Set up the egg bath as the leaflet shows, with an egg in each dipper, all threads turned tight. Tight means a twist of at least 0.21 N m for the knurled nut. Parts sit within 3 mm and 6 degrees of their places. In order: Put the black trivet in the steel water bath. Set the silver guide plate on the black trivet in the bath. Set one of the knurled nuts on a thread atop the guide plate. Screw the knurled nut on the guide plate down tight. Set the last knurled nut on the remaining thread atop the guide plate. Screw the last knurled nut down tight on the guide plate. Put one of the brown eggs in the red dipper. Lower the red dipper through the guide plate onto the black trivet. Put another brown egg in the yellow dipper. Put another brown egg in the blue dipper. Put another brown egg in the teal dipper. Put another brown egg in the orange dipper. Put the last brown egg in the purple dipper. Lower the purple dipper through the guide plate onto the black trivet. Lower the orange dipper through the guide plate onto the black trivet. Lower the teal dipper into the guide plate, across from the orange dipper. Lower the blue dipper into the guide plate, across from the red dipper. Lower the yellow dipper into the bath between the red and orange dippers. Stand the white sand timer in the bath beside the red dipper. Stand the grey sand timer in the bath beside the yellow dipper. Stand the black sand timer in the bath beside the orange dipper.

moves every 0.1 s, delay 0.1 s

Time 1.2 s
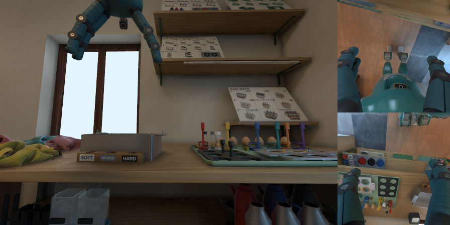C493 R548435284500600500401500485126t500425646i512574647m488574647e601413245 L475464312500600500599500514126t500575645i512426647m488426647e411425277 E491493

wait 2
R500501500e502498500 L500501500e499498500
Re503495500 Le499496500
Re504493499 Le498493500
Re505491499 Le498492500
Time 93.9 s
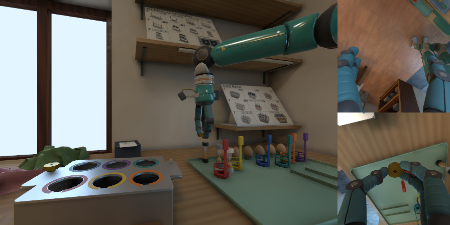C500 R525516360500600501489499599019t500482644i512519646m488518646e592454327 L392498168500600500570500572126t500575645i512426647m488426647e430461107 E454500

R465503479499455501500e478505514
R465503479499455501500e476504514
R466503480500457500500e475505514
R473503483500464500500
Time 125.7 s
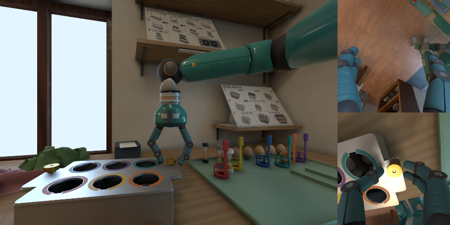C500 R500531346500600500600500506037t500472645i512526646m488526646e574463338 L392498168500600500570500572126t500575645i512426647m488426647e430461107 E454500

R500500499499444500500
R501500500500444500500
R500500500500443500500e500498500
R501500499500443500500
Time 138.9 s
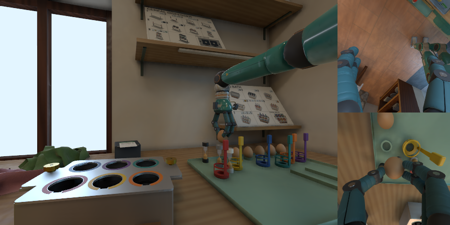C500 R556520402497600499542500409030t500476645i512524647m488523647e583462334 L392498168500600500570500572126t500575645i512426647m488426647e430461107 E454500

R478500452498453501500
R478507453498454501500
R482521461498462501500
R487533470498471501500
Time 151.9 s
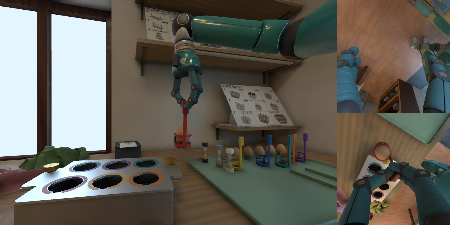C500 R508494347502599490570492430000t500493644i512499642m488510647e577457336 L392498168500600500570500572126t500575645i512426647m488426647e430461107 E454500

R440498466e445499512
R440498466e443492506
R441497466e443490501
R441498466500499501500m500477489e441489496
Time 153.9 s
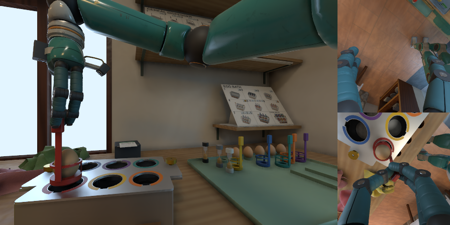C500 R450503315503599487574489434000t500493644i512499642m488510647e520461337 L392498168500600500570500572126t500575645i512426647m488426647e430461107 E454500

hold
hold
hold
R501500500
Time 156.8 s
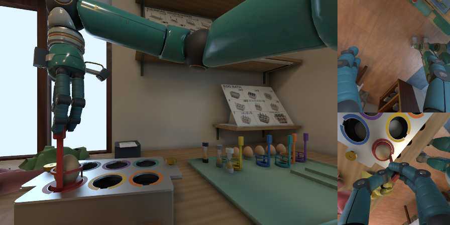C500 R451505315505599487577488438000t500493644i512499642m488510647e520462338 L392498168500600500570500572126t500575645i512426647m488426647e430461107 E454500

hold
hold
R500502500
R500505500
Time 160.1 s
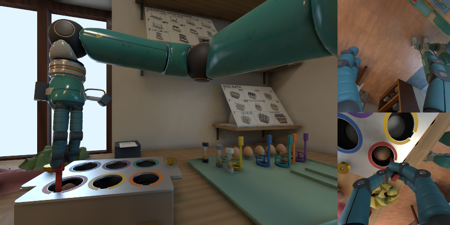C500 R450520315503599486570488430000t500492644i512499642m488510647e521469339 L392498168500600500570500572126t500575645i512426647m488426647e430461107 E454500

hold
R500499499500503499500t500515493i500495497m500478489
R500499498500505499500t500510496i500498499m500481491
R500499498t500507497i500500501m500484492
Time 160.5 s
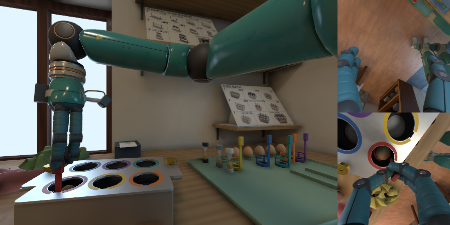C500 R450521315503599486569488429000t500492645i512499642m488510647e521470339 L392498168500600500570500572126t500575645i512426647m488426647e430461107 E454500

R500500499t500505498i500501501m500488495
Rt500502499i500499500m500496499
Rt500500499i500500499m500501500
Rt500499500i500501499m500502500
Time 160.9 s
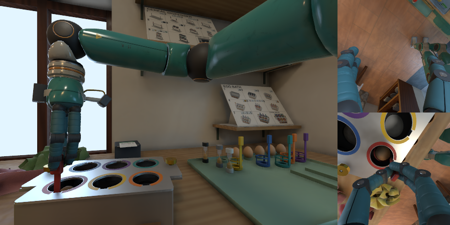C500 R450520314503599486567488427000t500491645i512500643m488510647e521470339 L392498168500600500570500572126t500575645i512426647m488426647e430461107 E454500

Rt500498499i500503499m500503499
Rt500496500i500505500m500504499
Rt500494500i500510502m500505499
Ri500511504m500503500
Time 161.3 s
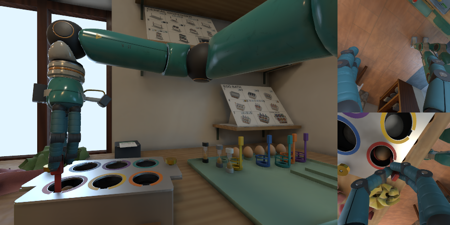C500 R450521314503599486567488427002t500488645i512502642m488514647e521469339 L392498168500600500570500572126t500575645i512426647m488426647e430461107 E454500

Ri500510503
hold
Ri500504501
hold
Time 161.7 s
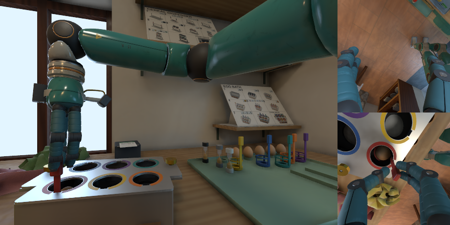C500 R450521314503599486567488427014t500484645i512513646m488517647e521470339 L392498168500600500570500572126t500575645i512426647m488426647e430461107 E454500

hold
hold
R500493500
R500486500
R500483500m500499499
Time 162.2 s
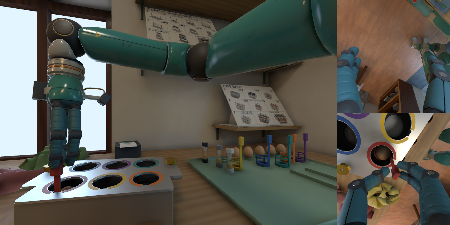C500 R450519314503599486567488427015t500484645i512515646m488517647e521469339 L392498168500600500570500572126t500575645i512426647m488426647e430461107 E454500

R500485500e500489499
R500490500m500499500
hold
hold
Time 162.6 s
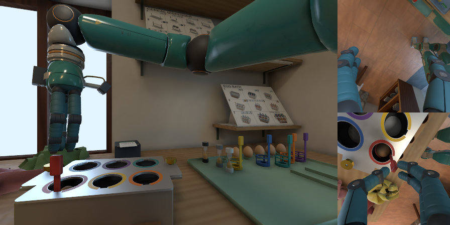C500 R450513314503599486567488427015t500484645i512515646m488516646e521465339 L392498168500600500570500572126t500575645i512426647m488426647e430461107 E454500

hold
B499499500
B498497500
B496493500
B494489500
B491486500
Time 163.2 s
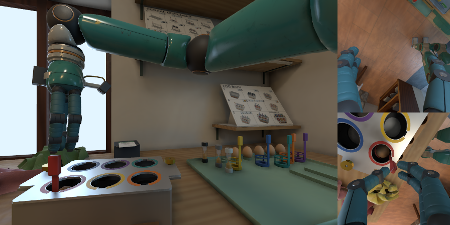C500 R450513314503599486567488427015t500484645i512515646m488516647e521465339 L392498168500600500570500572126t500575645i512426647m488426647e431461108 E454500

B489482501
B487479501
B485476500
B483473500
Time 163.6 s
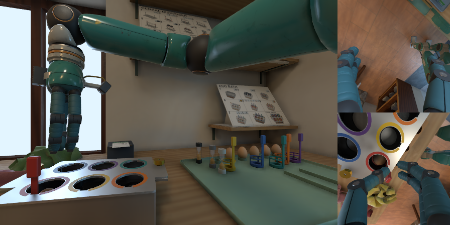C500 R451513313503599486567488427015t500484645i512515646m488516647e522464338 L393497166500600500570500572126t500575645i512426647m488426647e432460106 E454500

B482470501
B480468501
B479466501
B478464500
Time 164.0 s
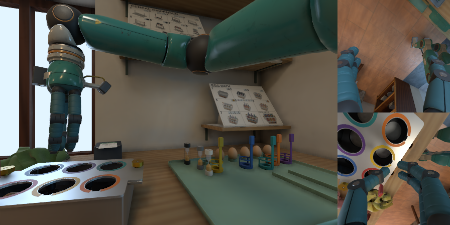C500 R453514317503599486567488427015t500484645i512515646m488516647e524466342 L395499171500600500570500572126t500575645i512426647m488426647e434462110 E454500

B477463501
B477462501
B476461501
B476461500
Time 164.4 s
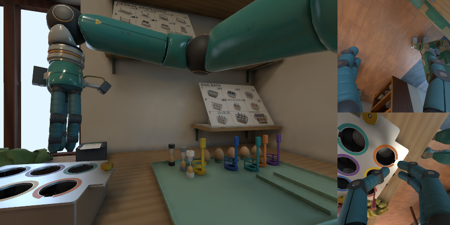C500 R449512316503599486567488427015t500484645i512515646m488516647e519464340 L389497170500600500570500571126t500575645i512426647m488426647e427460109 E454500

B476461501
B476461501
B476462501
B477463500
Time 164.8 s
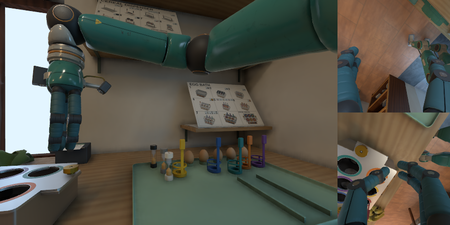C500 R454514314503599486567488427015t500484645i512515646m488516647e525466338 L395499168500600500570500571126t500575645i512426647m488426647e433462107 E454500

B478464501
B479466501
B481468501
B482471500
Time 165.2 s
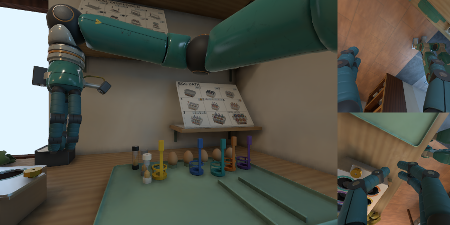C500 R452513315503599486567488427015t500484645i512515646m488516647e523465339 L394498168500600500570500572126t500575645i512426647m488426647e433461108 E454500

B483473500
B485476500
B487479501
B489482501
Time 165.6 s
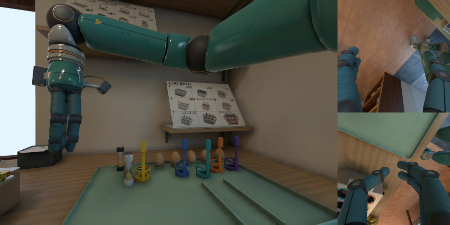C500 R453513315503599486567488427015t500484645i512515646m488516647e524465340 L394498169500600500570500571126t500575645i512426647m488426647e432461109 E454500

B491486500
B494489500
B496493500
B498496500
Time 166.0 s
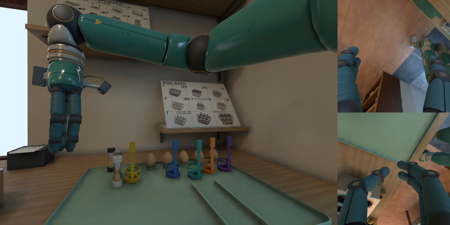C500 R453511314503599486568488428015t500484645i512515646m488516647e523463339 L396496167500600500569500572126t500575645i512426647m488426647e435459107 E454500

hold
hold
R502500507t500498500i500503500m500502500
R506500517501500500500t500489500i500511500m500510500
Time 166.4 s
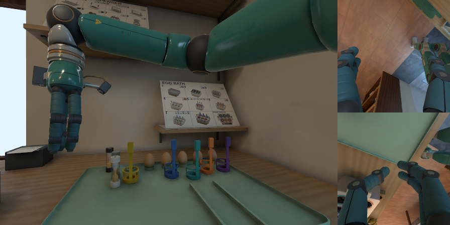C500 R453511314503599486568488428015t500484645i512515646m488516647e523463339 L395496167500600500569500572126t500575645i512426647m488426647e434459107 E454500

R511501529501499501500t500484500i500517500m500516500
R515501539502499501500t500486500
R519501549502499501500i500509500
R520501555502498501500
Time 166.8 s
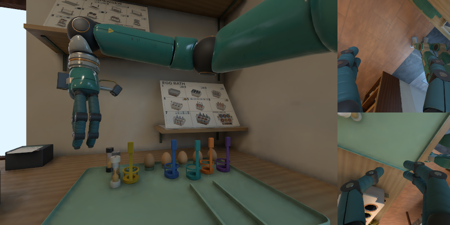C500 R457512325502599488569490428041t500470645i512529647m488528647e529463341 L395496167500600500569500572126t500575645i512426647m488426647e434459107 E454500

R521502558503498501500
R522502558503499501500
R522501558503499501500
R522501559503498501500
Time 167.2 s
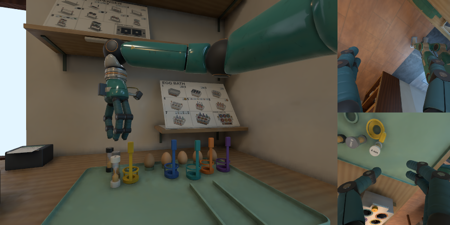C500 R465512350501600491570493429048t500467645i512532646m488532647e538464343 L395496167500600500569500572126t500575645i512426647m488426647e434459107 E454500

R522501559503498501500
R521503557503499501500
R520512555503499501500
R518522550503498501500
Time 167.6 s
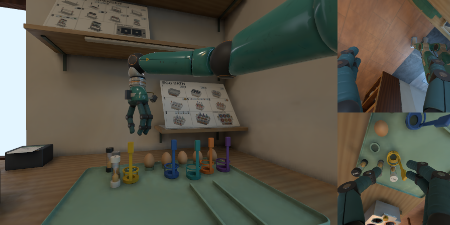C500 R475513375499600494572497431048t500467645i512532646m488532647e540465343 L395496167500600500569500572126t500575645i512426647m488426647e434459107 E454500

R513533536
R508538521502500500500
R503533509502500500500
R500522503
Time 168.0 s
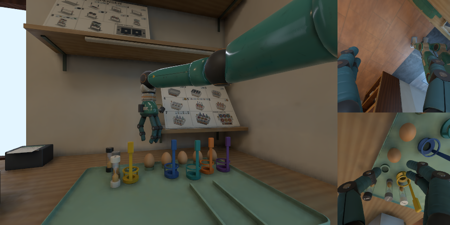C500 R480525391498600496573499432048t500467645i512532646m488532647e537471343 L395496167500600500569500572126t500575645i512426647m488426647e434459107 E454500

R499512499
hold
hold
R500500500
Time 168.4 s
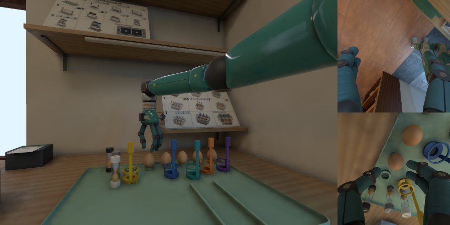C500 R481532392498600497573500432048t500467645i512532646m488532647e537474343 L395496167500600500569500572126t500575645i512426647m488426647e434459107 E454500

R500501500
R500506499
R500512497
R501516497
R501518497
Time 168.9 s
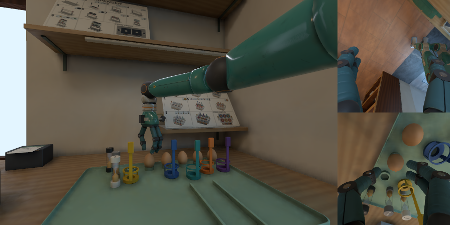C500 R481534391498600497573500431048t500467645i512532646m488532647e538475343 L395496167500600500569500572126t500575645i512426647m488426647e434459107 E454500

R501517498
R500514499
R500508500
hold
